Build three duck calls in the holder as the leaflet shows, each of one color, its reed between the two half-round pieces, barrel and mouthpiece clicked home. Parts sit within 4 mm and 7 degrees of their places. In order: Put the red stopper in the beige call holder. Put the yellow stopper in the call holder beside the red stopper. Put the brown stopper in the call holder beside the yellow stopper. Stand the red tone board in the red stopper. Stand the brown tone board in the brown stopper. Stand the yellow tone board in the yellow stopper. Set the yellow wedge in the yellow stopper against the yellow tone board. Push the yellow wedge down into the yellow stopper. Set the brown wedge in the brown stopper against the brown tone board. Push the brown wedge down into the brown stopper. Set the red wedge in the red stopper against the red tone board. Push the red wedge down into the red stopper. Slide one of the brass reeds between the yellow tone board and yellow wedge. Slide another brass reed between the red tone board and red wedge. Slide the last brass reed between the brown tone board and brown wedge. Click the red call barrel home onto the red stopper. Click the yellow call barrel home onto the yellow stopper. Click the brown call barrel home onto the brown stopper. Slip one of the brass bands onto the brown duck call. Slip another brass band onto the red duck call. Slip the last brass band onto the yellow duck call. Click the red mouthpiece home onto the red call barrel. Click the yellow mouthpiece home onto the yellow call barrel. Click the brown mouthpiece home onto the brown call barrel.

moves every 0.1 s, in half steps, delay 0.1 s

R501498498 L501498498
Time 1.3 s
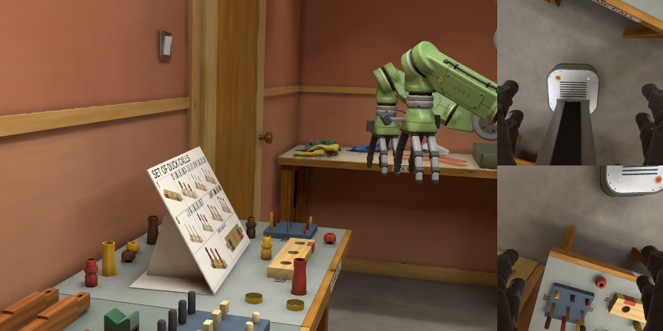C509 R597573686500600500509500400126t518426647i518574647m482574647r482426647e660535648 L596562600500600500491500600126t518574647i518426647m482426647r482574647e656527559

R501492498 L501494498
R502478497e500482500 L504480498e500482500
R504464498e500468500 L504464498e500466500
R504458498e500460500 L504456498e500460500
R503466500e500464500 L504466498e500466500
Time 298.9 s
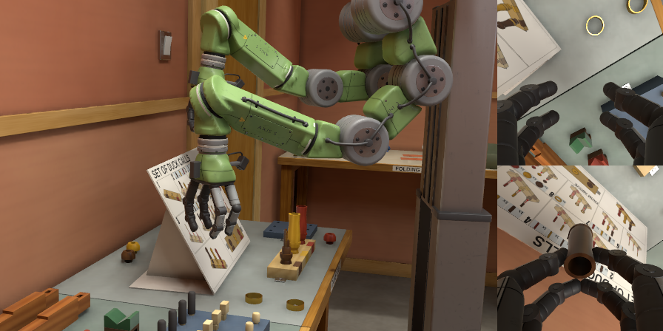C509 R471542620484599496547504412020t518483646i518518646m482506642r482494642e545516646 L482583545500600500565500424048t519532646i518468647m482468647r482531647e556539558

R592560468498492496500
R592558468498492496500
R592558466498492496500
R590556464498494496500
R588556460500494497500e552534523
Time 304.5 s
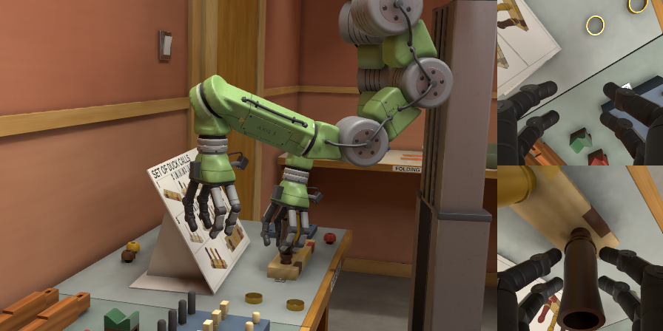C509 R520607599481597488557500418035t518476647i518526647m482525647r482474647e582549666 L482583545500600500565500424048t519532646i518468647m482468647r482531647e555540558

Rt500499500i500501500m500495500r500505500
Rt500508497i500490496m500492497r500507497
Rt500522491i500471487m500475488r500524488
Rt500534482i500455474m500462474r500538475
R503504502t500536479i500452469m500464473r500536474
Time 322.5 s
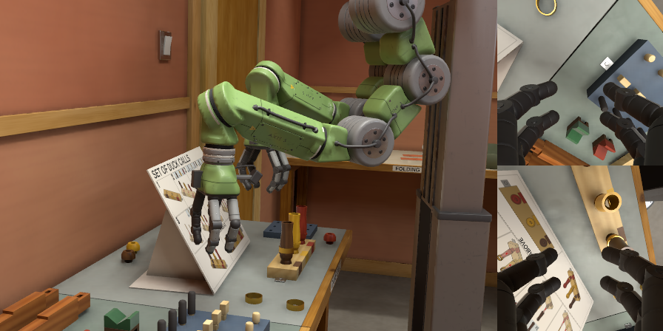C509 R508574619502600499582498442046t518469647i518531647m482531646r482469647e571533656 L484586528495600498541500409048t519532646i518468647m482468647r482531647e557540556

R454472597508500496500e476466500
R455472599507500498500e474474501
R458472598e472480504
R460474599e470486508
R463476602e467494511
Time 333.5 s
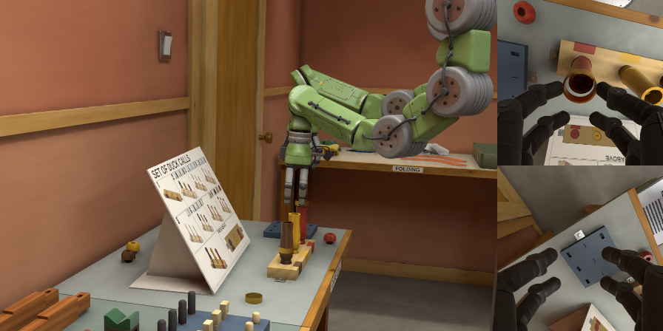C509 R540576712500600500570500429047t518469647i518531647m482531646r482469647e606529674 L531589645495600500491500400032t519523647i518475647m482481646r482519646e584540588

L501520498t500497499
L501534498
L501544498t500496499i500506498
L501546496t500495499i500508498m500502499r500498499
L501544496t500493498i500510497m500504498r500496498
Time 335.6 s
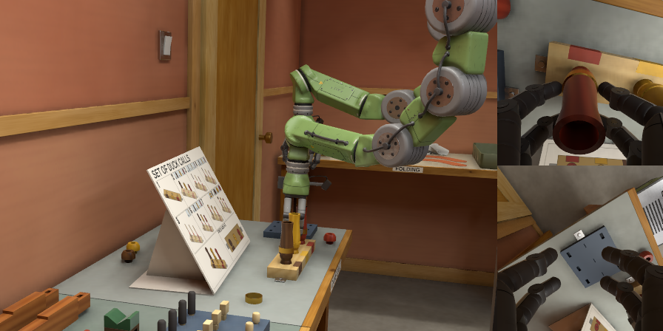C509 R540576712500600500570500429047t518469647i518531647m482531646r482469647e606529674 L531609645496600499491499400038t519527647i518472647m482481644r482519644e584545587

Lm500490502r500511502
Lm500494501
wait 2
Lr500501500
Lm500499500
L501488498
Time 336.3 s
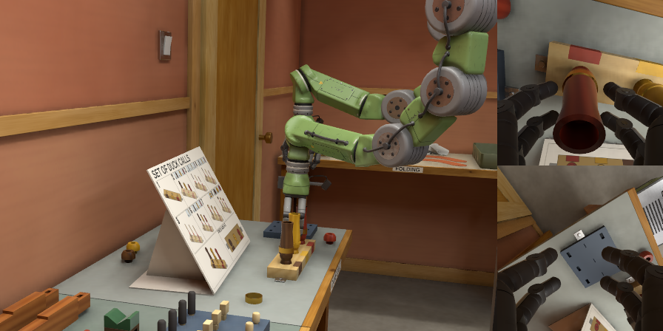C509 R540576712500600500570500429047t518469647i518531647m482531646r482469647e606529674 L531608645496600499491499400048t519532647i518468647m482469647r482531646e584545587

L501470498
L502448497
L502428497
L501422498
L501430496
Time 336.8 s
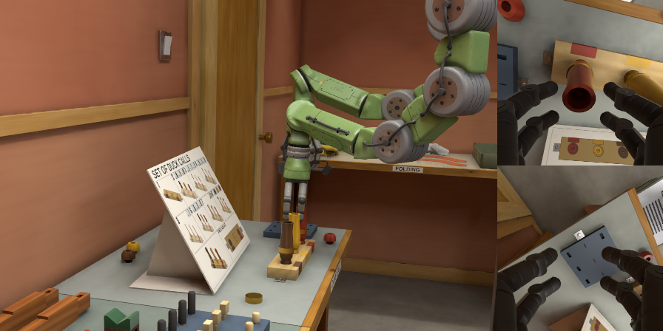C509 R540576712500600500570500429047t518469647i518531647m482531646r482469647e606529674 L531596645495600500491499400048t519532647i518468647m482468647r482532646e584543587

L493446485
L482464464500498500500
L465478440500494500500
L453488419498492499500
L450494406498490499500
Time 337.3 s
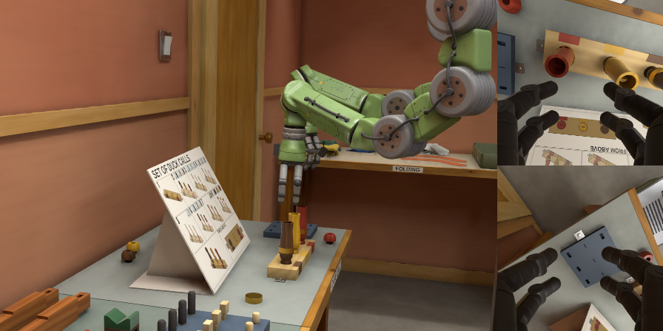C509 R540576712500600500570500429047t518469647i518531647m482531646r482469647e606529674 L525586636495600500493500400048t519532647i518468647m482468647r482532646e583540585

L447498399499488502500
L449504401499486502500e494496468
L452508400497486500500
L454510400497486500500
L458514398499486502500
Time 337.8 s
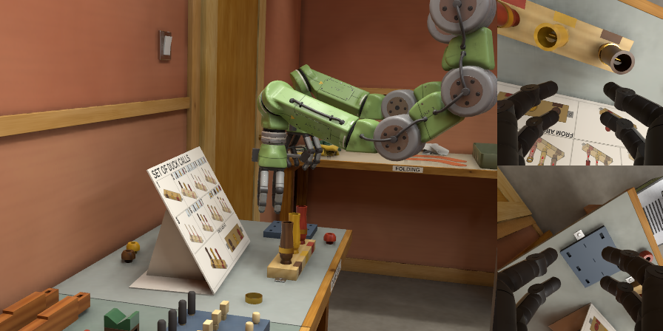C509 R540576712500600500570500429047t518469647i518531647m482531646r482469647e606529674 L512586610496600499505499400048t519532647i518468647m482468647r482532646e582539577

L464520397499486502500
L469526396499486502500
L475530395499488502500
L481534397500488503500
L486538398500488503500
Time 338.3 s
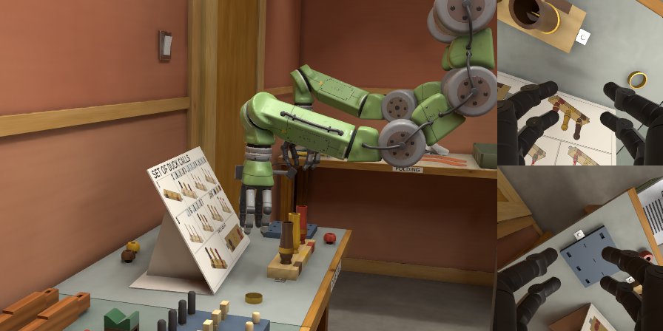C509 R540576712500600500570500429047t518469647i518531647m482531646r482469647e606529674 L503592586496600498516499401048t519532647i518468647m482468647r482532646e581542569

L490540399499488502500
L492544402499492502500
L493550408499494502500
L494550426
L497546453499498502500
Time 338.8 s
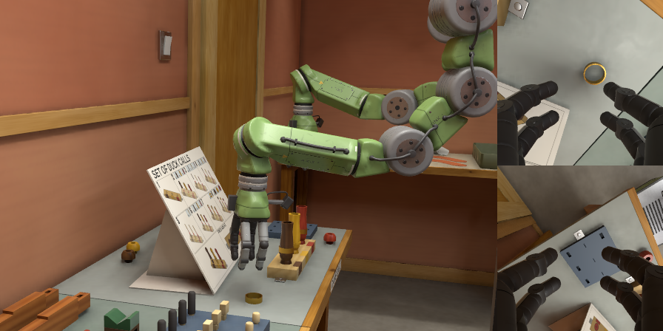C509 R540576712500600500570500429047t518469647i518531647m482531646r482469647e606529674 L500605558495600499525500403048t519532647i518468647m482468647r482532646e581545563

L501532478
L503516492
hold
hold
hold
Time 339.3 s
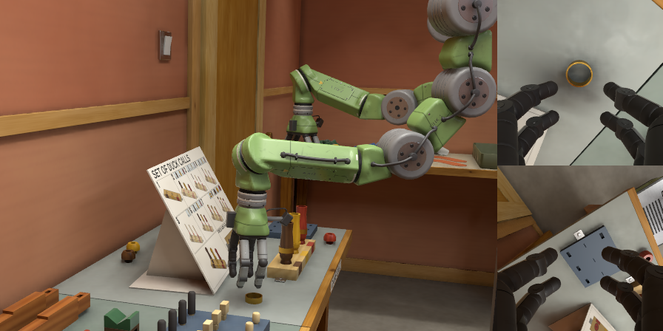C509 R540576712500600500570500429047t518469647i518531647m482531646r482469647e606529674 L500611553494600498525500403048t519532647i518468647m482468647r482532646e580546561

hold
hold
L502498501
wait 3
L502524501t500498500i500503500m500503500r500498500
L503546502t500494499i500509499m500508499r500492499
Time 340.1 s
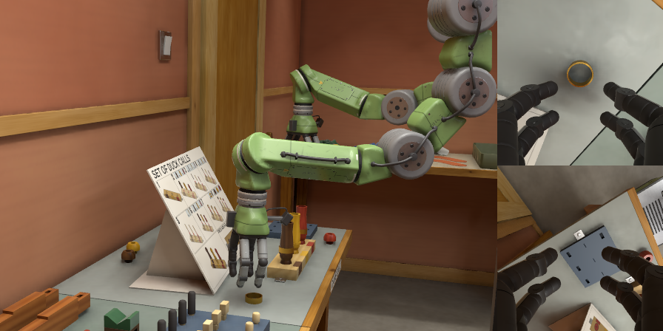C509 R540576712500600500570500429047t518469647i518531647m482531646r482469647e606529674 L499611554494600498525500403048t519532647i518468647m482468647r482532646e580546561

L502550501t500498500i500503500m500503500r500498500
L503540500i500499500m500499500
L503522500
hold
Lm500499500r500501500
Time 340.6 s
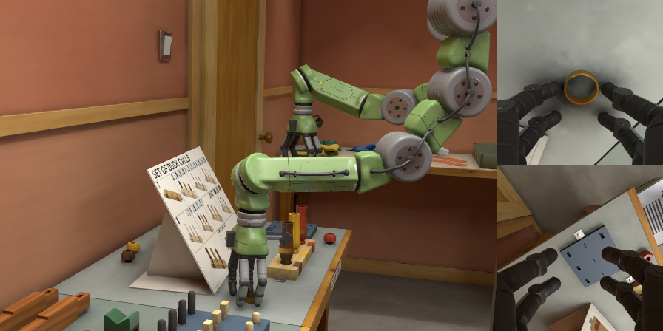C509 R540576712500600500570500429047t518469647i518531647m482531646r482469647e606529674 L500621554495600498525500403042t519530647i518471646m482470646r482529646e580547561

hold
Lt500497500i500502500m500502500r500498500
Lt500495500i500504500m500505500r500496500
Lt500495500i500505500
Lt500495500m500504500r500496500
Li500504500m500504500r500496500
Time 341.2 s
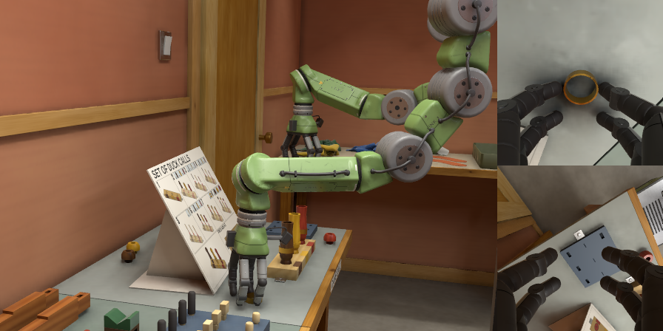C509 R540576712500600500570500429047t518469647i518531647m482531646r482469647e606529674 L500621554494600498525500403036t519525647i518474646m482474646r482526646e580548561

Lt500497499i500504499m500504499
Lt500493497i500511497m500509497r500491497
Lt500489496i500517495m500514495r500486495
L500496500i500517495
L502478501t500488497i500518495m500509498r500491498
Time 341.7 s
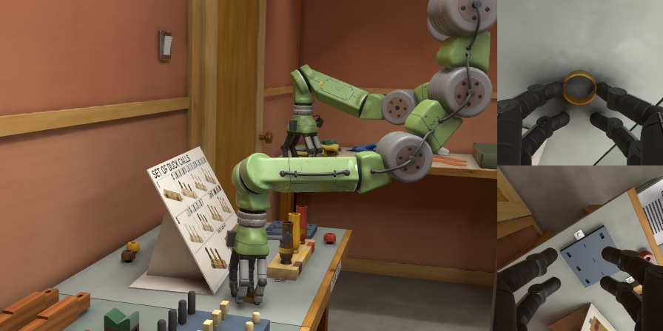C509 R540576712500600500570500429047t518469647i518531647m482531646r482469647e606529674 L500621554494600498525500403031t519523646i518476646m482483644r482517644e580548561

L504456508
L513440529501504498500i500516495m500501500r500499500
L521432553501508498500t500491497i500513496m500497501r500504501
L527434574501510498500t500493498i500510498m500493503r500507503
L531442587501512498500t500495498i500507498m500492503r500508503
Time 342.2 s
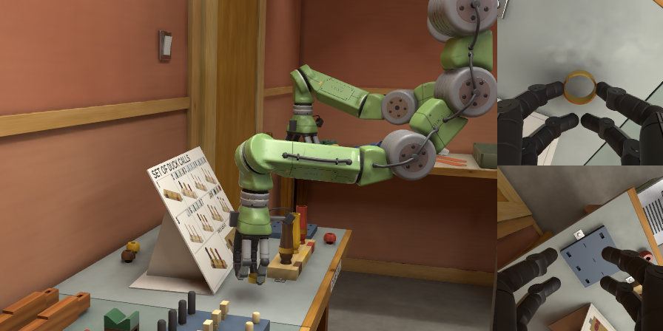C509 R540576712500600500570500429047t518469647i518531647m482531646r482469647e606529674 L502610560494600499522500403031t519523647i518476646m482491642r482509642e583547563

L527444592501514498500t500496499i500506499m500492503r500508503
L523444594501516498500i500505499m500494502
L517442592501516498500t500497499r500504501
L516440591501516498500t500496499i500506498m500499500r500501500
L519444593503516500500t500494499i500508498m500502499r500498499e491476523
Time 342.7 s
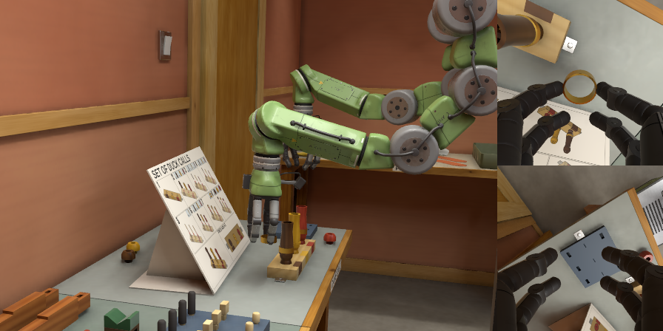C509 R540576712500600500570500429047t518469647i518531647m482531646r482469647e606529674 L508595583495600499510500401032t519523647i518475647m482481646r482519646e586544567

L529454596502516501500t500492498i500510497m500505498r500495498
L541472597500516500500i500512497m500505498r500494498
L548486594500514500500i500511497m500503499r500497499
L553498591500512500500t500494498i500508497m500499500r500501500
L553506583502510501500t500496498i500506498m500496501r500504501
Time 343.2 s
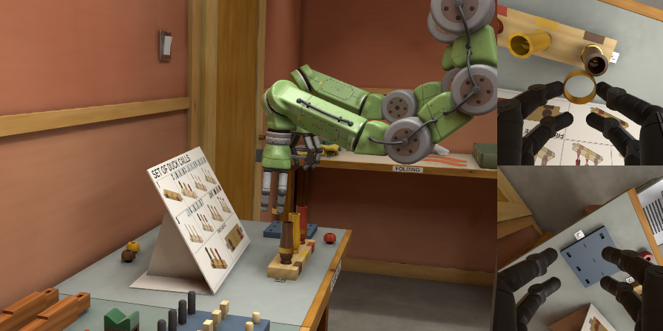C509 R540576712500600500570500429047t518469647i518531647m482531646r482469647e606529674 L516585609494600500496499400031t519523647i518476647m482485644r482515644e586540573

L546514563503508500500t500496499i500505499m500495502r500505502
L532516541i500506499m500497501
L516510519501502498500t500493498i500511497m500503499r500497499
L505502504t500490497i500516495m500509497r500492497
Li500514496m500507498r500493498
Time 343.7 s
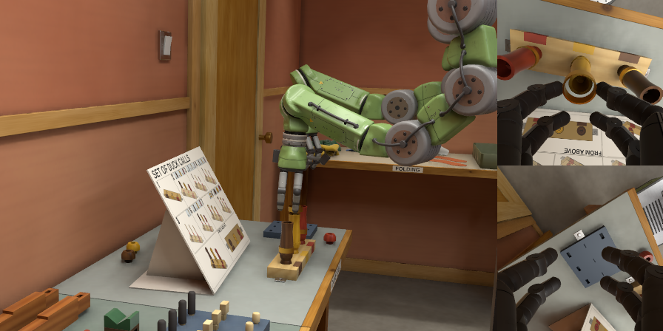C509 R540576712500600500570500429047t518469647i518531647m482531646r482469647e606529674 L525588624494600500490500400032t519523647i518475647m482482645r482519645e588542577

Lm500503499
Lt500492498i500510498m500498501r500502501
Lt500494499i500508499m500495502r500505502
Lt500495499i500506499m500494502r500506502
Lt500496499i500506499m500494502r500506502
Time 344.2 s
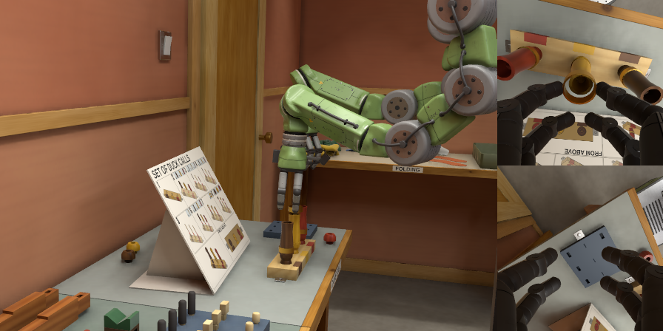C509 R540576712500600500570500429047t518469647i518531647m482531646r482469647e606529674 L526588623494600500490500400031t519523647i518475647m482486644r482514644e588542577

Lt500497499i500505499
Lm500497501r500503501
Li500504499m500498500r500502500
Lt500497499m500498500r500502500
L500502497r500502500
L498506496i500505499r500501500
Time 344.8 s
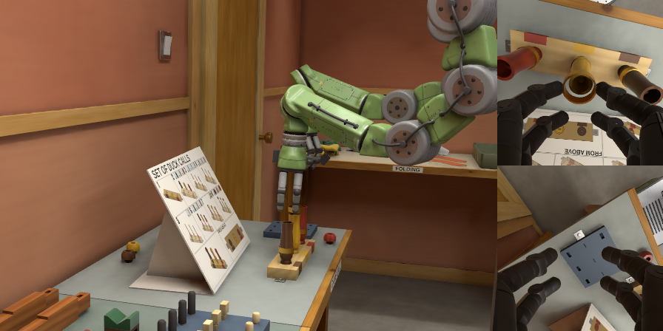C509 R540576712500600500570500429047t518469647i518531647m482531646r482469647e606529674 L525588623494600500490500400032t519523647i518475647m482479646r482521646e588542577

L498510496t500495498i500509497m500504499r500496499
L500516497t500493498i500512497m500507498r500493498
L500526497t500492498i500513496m500507498r500493498
L502540497m500505498r500494498
L502548497i500511497m500501500r500498500
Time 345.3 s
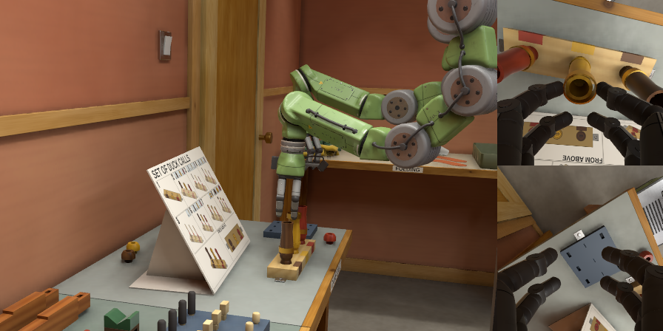C509 R540576712500600500570500429047t518469647i518531647m482531646r482469647e606529674 L525593623495600500490500400031t519523647i518476647m482485644r482515644e588543576

L501546498t500494498i500508498m500498501r500502501
L501540498t500495499i500507499m500496502r500505502
L504536498t500496499i500505499m500495501r500505501
L504532498i500505499m500496501r500504501
L501526498t500497499i500505499m500497501r500503501
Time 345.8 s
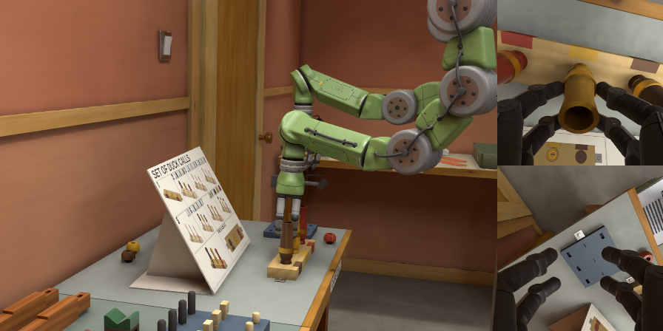C509 R540576712500600500570500429047t518469647i518531647m482531646r482469647e606529674 L525605623495600500490500400032t519523647i518475647m482482645r482518645e589546576

L501518498i500504499m500498501r500503501
Lr500502500
hold
Lt500496499i500507498m500501499r500498499
Lt500494499i500509498m500504499r500496499
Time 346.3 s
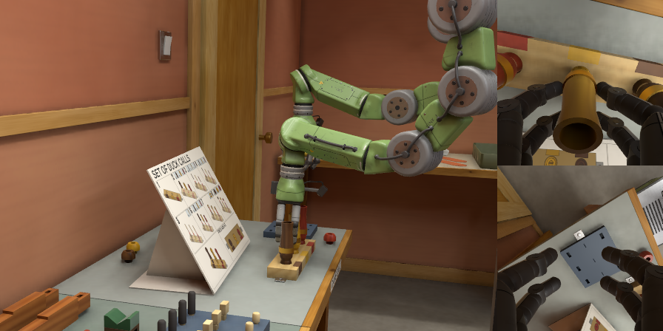C509 R540576712500600500570500429047t518469647i518531647m482531646r482469647e606529674 L525608623495600500490500400032t519523647i518475647m482480646r482521646e590547575

Lt500497499i500505499m500502499r500498499
Lt500501500i500499500m500499500r500501500
Lm500497501r500504501
Lt500502500i500498500m500496501r500505501
Lt500502500i500498500m500496501r500504501
Lt500503500i500497500m500496500r500504500
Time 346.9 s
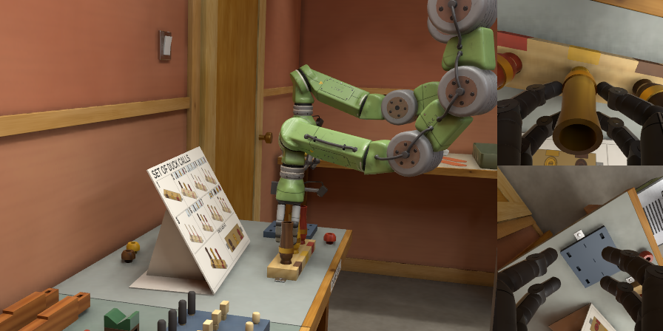C509 R540576712500600500570500429047t518469647i518531647m482531646r482469647e606529674 L525608623495600500490500400035t519525647i518474647m482480646r482522646e590547575

Lt500507500i500493500m500490500r500508500
Li500495500r500508500
Li500497500
hold
L501498498
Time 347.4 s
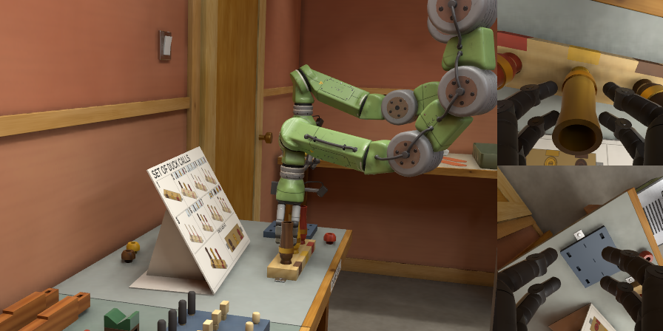C509 R540576712500600500570500429047t518469647i518531647m482531646r482469647e606529674 L525608623494600500490500400048t519532647i518468647m482470646r482530646e590547575

hold
L501488498
L501472498
L501450498
L501430498
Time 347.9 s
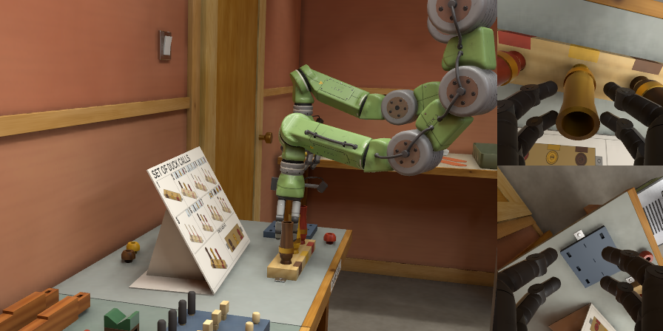C509 R540576712500600500570500429047t518469647i518531647m482531646r482469647e606529674 L525604623494600501490500400048t519532647i518468647m482469646r482531646e590547575

L503422500
L503430500
L513448509500504500500
L530466527502510501500
L549478548504522505500
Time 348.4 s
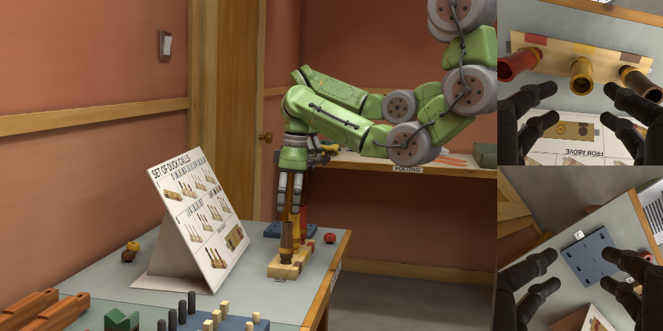C509 R540576712500600500570500429047t518469647i518531647m482531646r482469647e606529674 L527588624494600501488500401048t519532647i518468647m482469646r482531646e589543576

L563484566506538509500
L569492578508552513500
L567498584509562514500
L562508588509566514500
L556520590512570514500
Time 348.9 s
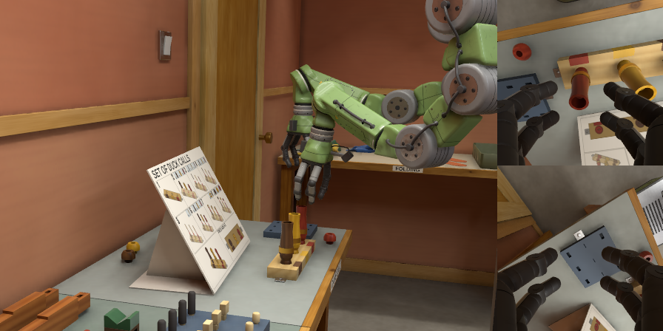C509 R541576712500600500570500429047t518469647i518531647m482531646r482469647e606529674 L542585644486598511448502414048t519532647i518468647m482469646r482531646e595544577

L552534588513570512500
L549544583516568509500
L546556573516562509500
L540568561516556509500
L528570543512542507500
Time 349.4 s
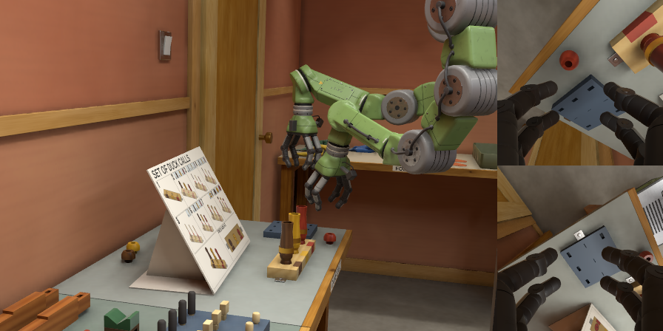C509 R540576712500600500570500429047t518469647i518531647m482531646r482469647e606529674 L554595665488595528411502454048t519532647i518468647m482469646r482531646e597547580

L515560523508526506500
L507540508506514505500
hold
hold
hold
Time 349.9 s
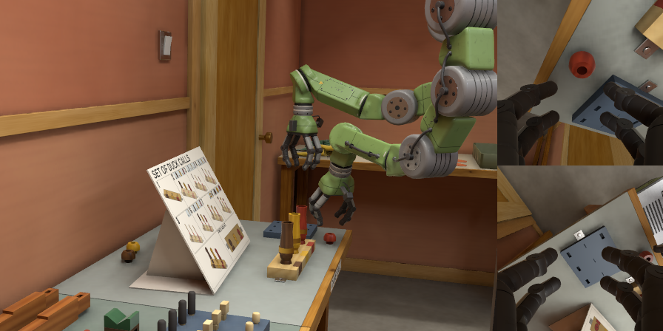C509 R540576712500600500570500429047t518469647i518531647m482531646r482469647e606529674 L558607672490593536403499475048t519532647i518468647m482469646r482531646e598550579

hold
L500514497t500498499i500503499m500502500r500498500
L500530497t500494499i500509498m500507499r500493499
L500540497t500498499i500502499m500501500r500499500
L500540497t500494499i500507499m500507499r500493499
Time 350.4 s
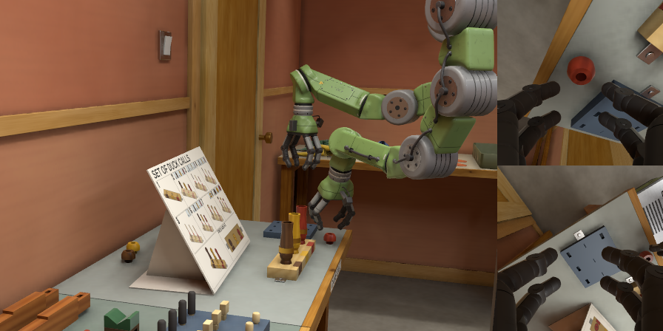C509 R540576712500600500570500429047t518469647i518531647m482531646r482469647e606529674 L558612672490593536403500475040t519529646i518473646m482472646r482528646e598550579

L500534497t500501501i500497501m500498501r500502501
L501522498
L502512497
L502502497500500500500
hold
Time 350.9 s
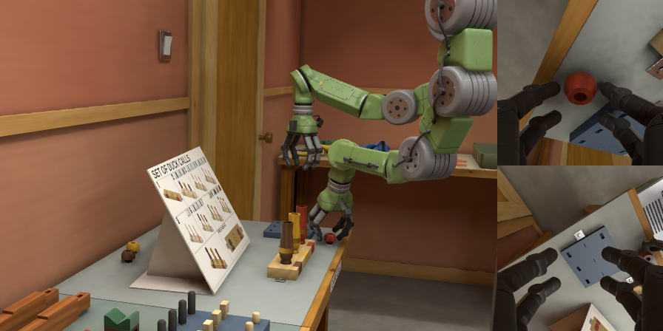C509 R540576712500600500570500429047t518469647i518531647m482531646r482469647e606529674 L558618671490593536403500475042t519529647i518471646m482471647r482529647e597551580

hold
Lt500496500i500503500m500503500r500497500
Lt500491500i500508500m500509500r500491500
L501500498t500487500i500512500m500512500r500488500
Lt500494500i500512500m500512500r500488500
Lt500500499i500499500m500506500r500495500
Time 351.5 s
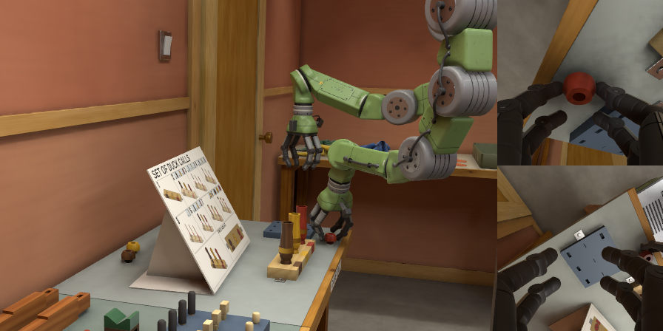C509 R540576712500600500570500429047t518469647i518531647m482531646r482469647e606529674 L558618671490593536403500475031t519522647i518475647m482478647r482522647e597551580

Lt500494498i500506498m500503499r500497499
Lt500486496i500514495m500510496r500490496
Lt500481494i500524492m500518492r500482492
L501494498t500480493i500527490m500519491r500481491
L500476497i500528489r500487494
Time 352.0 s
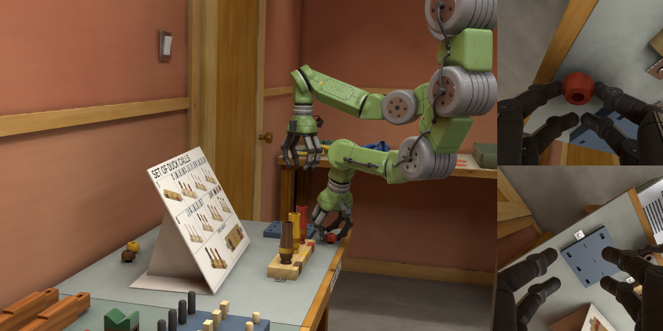C509 R540576712500600500570500429047t518469647i518531647m482531646r482469647e606529674 L558618671490593536403500475029t519520647i518475647m482492643r482509643e597551580

L495450496500498500500m500510495
L483424493500494500500
L468408486498488499500
L452406477500478497500
L440412466500468497500
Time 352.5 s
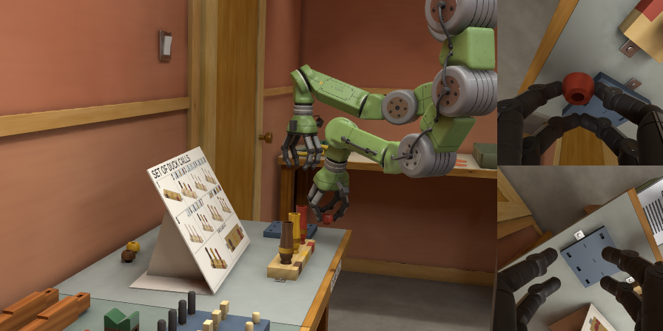C509 R541576712500600500570500429047t518469647i518531647m482531646r482469647e606529674 L553602669489593535405500469028t519519647i518475647m482494642r482506642e597549579

L437422447500464500500
L440432434499466502500e497484483
L447444424499474502500
L457458424499484502500
L471486442499492502500
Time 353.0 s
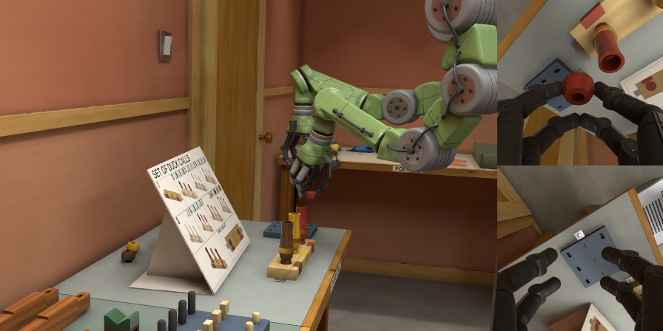C509 R540576712500600500570500429047t518469647i518531647m482531646r482469647e606529674 L539585656481593532416501446028t519519647i518475647m482494642r482506642e596546576

L483510463
L493516482
hold
hold
hold
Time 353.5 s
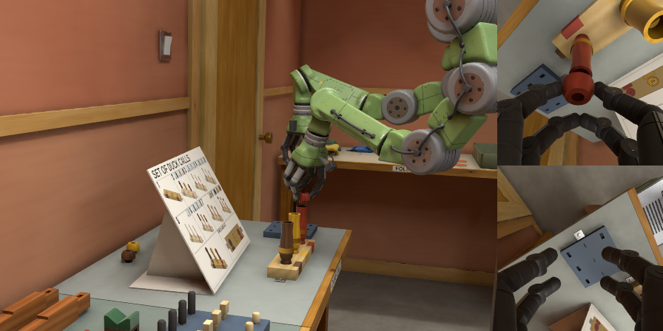C509 R540576712500600500570500429047t518469647i518531647m482531646r482469647e606529674 L534585648479593531418500443028t519519647i518475647m482494642r482506642e597546573

L500502497499500502500
L497506498498500503500
L497508498
L500508497
L501510498
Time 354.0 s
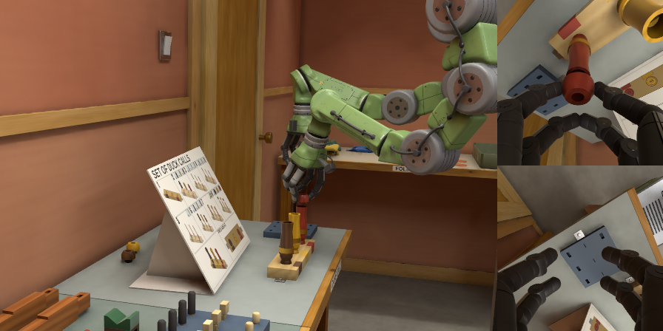C509 R540576712500600500570500429047t518469647i518531647m482531646r482469647e606529674 L533586648478593529418498443028t519519647i518475647m482494642r482506642e597546573

L501510498
L501506498
hold
hold
Lt500479491i500532486m500514493r500487493
L502500497t500473487i500540480m500521487r500479487
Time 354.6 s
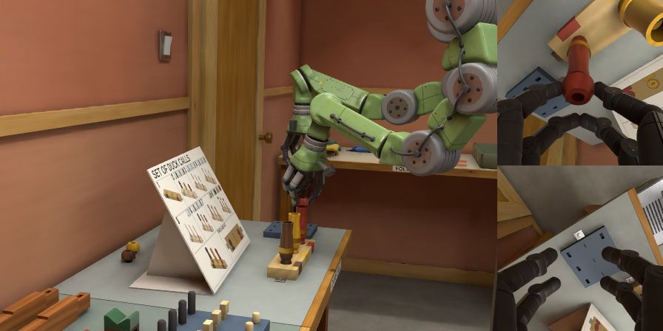C509 R540576712500600500570500429047t518469647i518531647m482531646r482469647e606529674 L533588648478593529418498443028t519519647i518476647m482494642r482506642e597547573

L502502497t500472486i500541479m500522486r500478486
L501506496t500471486
L502512494503500500500i500541479
L503518492i500542478m500523486r500477486
L505514494
